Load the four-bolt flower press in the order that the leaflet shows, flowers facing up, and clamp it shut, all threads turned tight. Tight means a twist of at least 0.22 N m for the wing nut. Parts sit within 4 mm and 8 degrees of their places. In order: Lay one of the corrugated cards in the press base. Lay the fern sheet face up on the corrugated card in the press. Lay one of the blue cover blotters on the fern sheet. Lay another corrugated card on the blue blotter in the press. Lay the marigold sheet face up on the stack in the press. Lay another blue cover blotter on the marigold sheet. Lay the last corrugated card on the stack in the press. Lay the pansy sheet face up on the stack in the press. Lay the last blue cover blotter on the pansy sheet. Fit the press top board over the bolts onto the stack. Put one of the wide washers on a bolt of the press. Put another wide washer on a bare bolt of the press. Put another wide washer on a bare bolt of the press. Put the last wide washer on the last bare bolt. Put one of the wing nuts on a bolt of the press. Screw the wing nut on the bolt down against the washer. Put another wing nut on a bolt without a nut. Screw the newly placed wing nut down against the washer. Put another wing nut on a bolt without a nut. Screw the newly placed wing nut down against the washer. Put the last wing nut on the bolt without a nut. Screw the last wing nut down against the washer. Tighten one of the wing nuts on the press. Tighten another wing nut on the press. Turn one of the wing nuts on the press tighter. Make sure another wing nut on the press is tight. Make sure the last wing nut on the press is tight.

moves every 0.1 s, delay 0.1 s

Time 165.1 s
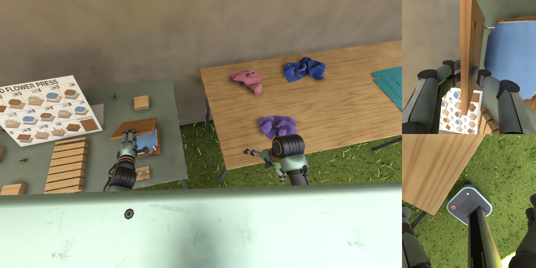C563 R569678299501600500577500436126t500402630i512596633m488596632e580624220 L423665330482538591507592463006t500510644i512487647m488488647e434621200

hold
hold
hold
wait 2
L499499500
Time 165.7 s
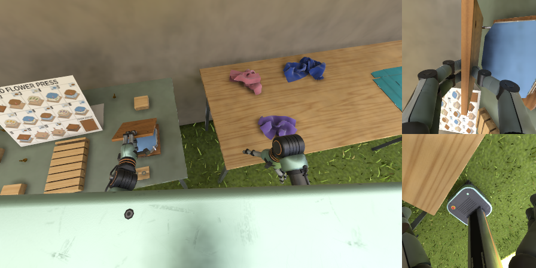C563 R569679299501600500577500436126t500402630i512596633m488596632e580624220 L423666329483538591507592463006t500510644i512488647m488488647e434621200

hold
hold
hold
L500500495t500483493i500519491m500520491
L501501492t500488495i500516492m500517492
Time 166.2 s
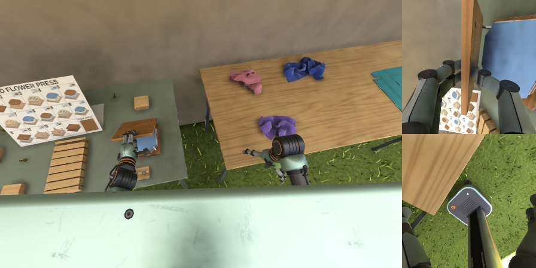C563 R569678299501600500577500436126t500402630i512596633m488596632e580624220 L423666329483538591507592463006t500510644i512488647m488488647e434621200

L502501491t500490497i500513494m500514494
L502502491t500491497i500511494m500512494
L502503491t500492497i500510495m500511495
L502503492i500508496m500510496
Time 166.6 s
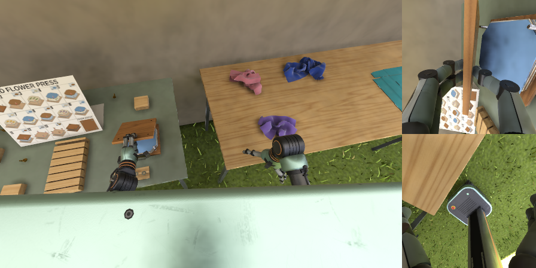C563 R569678299501600500577500436126t500402630i512596633m488596632e580624221 L424668326483538591507593463007t500513646i512489646m488489647e434619198

L501504494499500500500t500492497i500507497m500508496
L501506494498500500500i500506497
L500508494497500499500t500492497i500505498m500507497
L501508495496500499500m500506498
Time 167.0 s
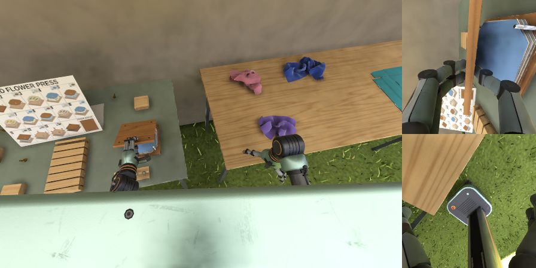C563 R569678299501600500577500436126t500402630i512596633m488596632e580624221 L424670323482540590507592461008t500514646i512490645m488490646e435619196

L501505497i500503499
Li500502499m500505498
hold
hold
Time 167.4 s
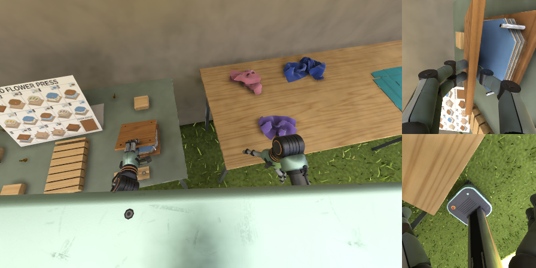C563 R569678299501600500577500436126t500402630i512596633m488596632e580624220 L424673322483543589508590458008t500515647i512491645m488491646e436619196

L499502499498500499500t500493498i500501500m500503499
L500505498496500499500t500498499m500501500
L500507498494500499500t500501500i500499500m500499500
L500507498493500499500t500502500i500498500m500498500
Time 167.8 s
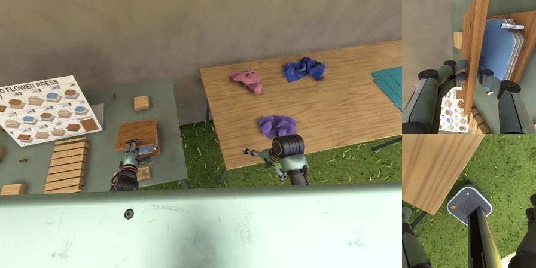C563 R569678299501600500577500436126t500402630i512596633m488596632e580624221 L424674322483546587509589455009t500516647i512490645m488490646e435619197

L500506498492500499500t500503500i500496500m500496500
L500505498492500498500t500502499i500495500m500495500
L500503498t500502498i500495501m500494500
L500501498498500500500t500500497i500495501m500495500
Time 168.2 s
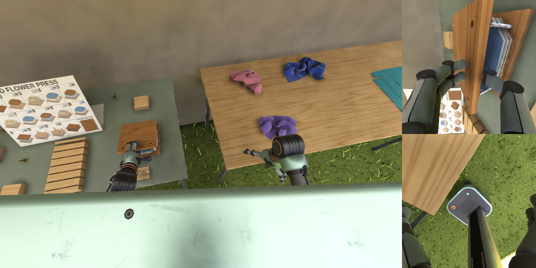C563 R569679299501600500577500436126t500402630i512596633m488596632e580624220 L424678321484556582511583445018t500522648i512487645m488487646e434620198

L501500498499500500500t500498497i500496501
Lt500497498i500497501m500498501
Lt500495499
Lt500495499
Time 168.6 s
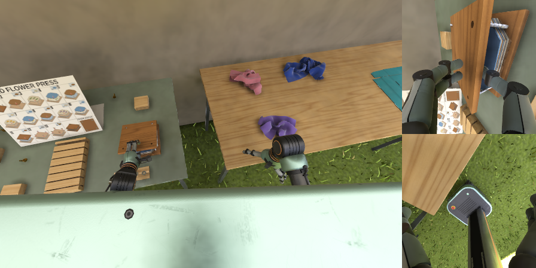C563 R569678299501600500577500436126t500402630i512596633m488596632e580624221 L425678321484557581511582444025t500524645i512482646m488482646e434620198

L500502500t500494499
L499505500
L499505499t500494499
L500505497
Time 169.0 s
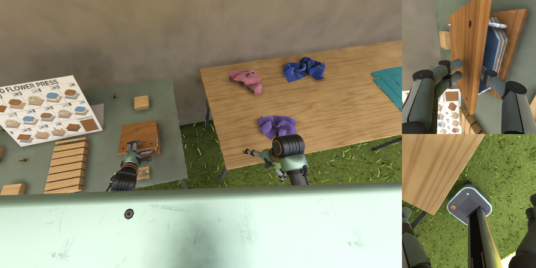C563 R569678299501600500577500436126t500402630i512596633m488596632e580624221 L424680321484557581511582444021t500520645i512482646m488481647e434620199

L500505496
L501504496
L501502495t500499500
L501502493
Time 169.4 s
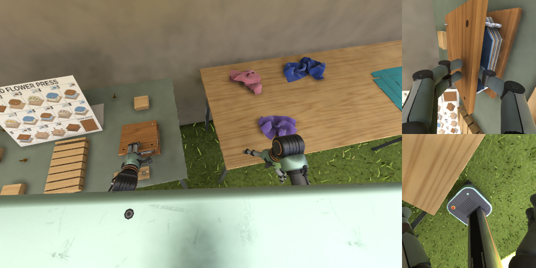C563 R569678299501600500577500436126t500402630i512596633m488596632e580624221 L425682320484557581511582444019t500518645i512482646m488481647e435620199

L501504494t500501500
L501506496
L500507498
L500507498
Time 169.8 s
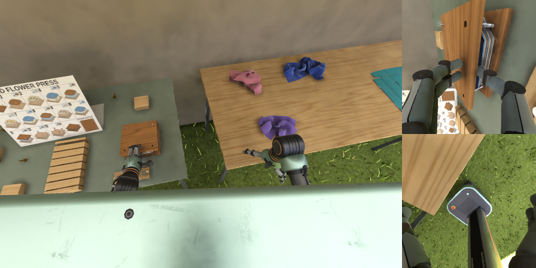C563 R569678299501600500577500436126t500402630i512596633m488596632e580624221 L425685318484557581511582444021t500520645i512482646m488481647e435619198

L500506496
L501505494
L501503492t500499500
L502501490
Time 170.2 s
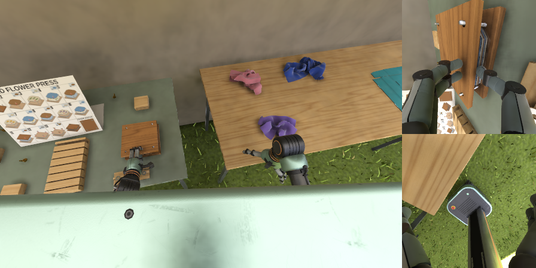C563 R569678299501600500577500436126t500402630i512596633m488596632e580624221 L425687316484557581511582444021t500520645i512482646m488481647e436619198

L501500493
Lt500501500
hold
hold
hold
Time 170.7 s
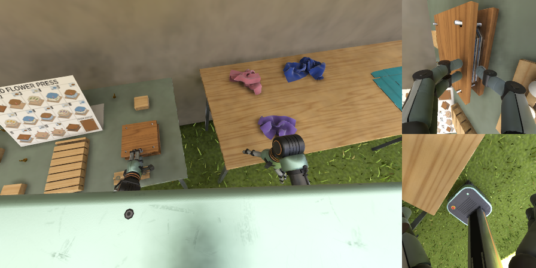C563 R569678299501600500577500436126t500402630i512596633m488596632e580624221 L426688314484557581511582444021t500520645i512482646m488481647e436619196

L500485499
L501470497
L501464496
L500464497
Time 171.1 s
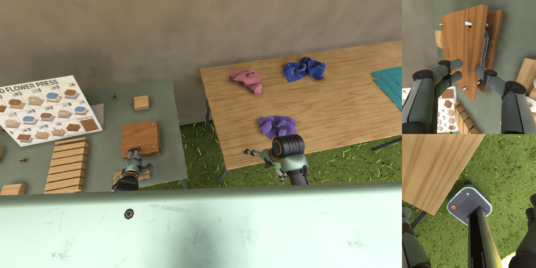C563 R569679299501600500577500436126t500402630i512596633m488596632e580624221 L426681314484557581511582444021t500520645i512482646m488481647e436617193

L500465497
L500468497
L500479498
hold
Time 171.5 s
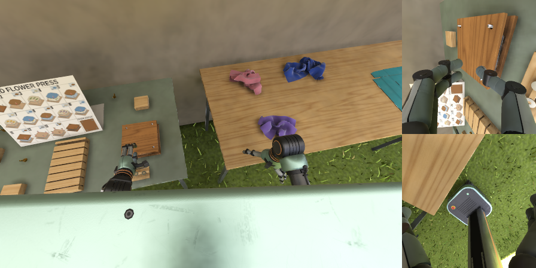C563 R569678299501600500577500436126t500402630i512596633m488596632e580624221 L426667312485557580511582444021t500520645i512482646m488481647e434613188

hold
hold
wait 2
L500500500
hold
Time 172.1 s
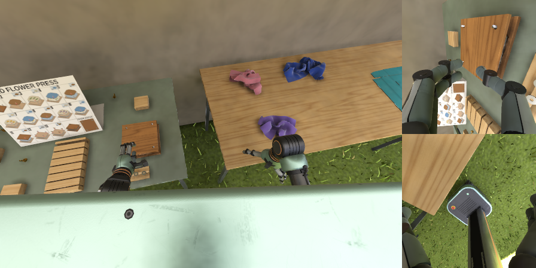C563 R569678299501600500577500436126t500402630i512596633m488596632e580624221 L426665312484557581511582444021t500520645i512482646m488481647e433613188

L500500500
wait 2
L501510491485500497500t500502500i500497500m500497500
L503521482470499494500
L505525479463500492500t500502500
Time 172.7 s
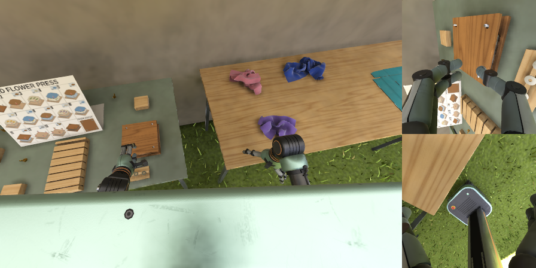C563 R569678299501600500577500436126t500402630i512596633m488596632e580625221 L426668310486569571513572432024t500521645i512480646m488480647e432613189

L505526479462500492500
L505528478461499492500
L505529477459499492500
L504522482467500494500
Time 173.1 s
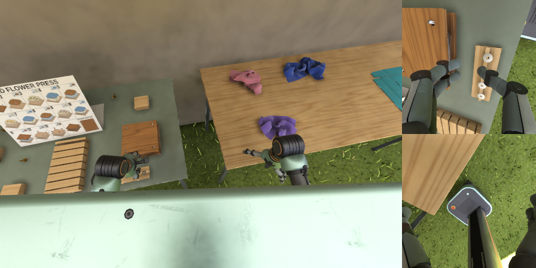C563 R569678299501600500577500436126t500402630i512596633m488596632e580624221 L429681299496597523520523405027t500522645i512479646m488479647e428621203

L502510491483500497500
hold
hold
hold
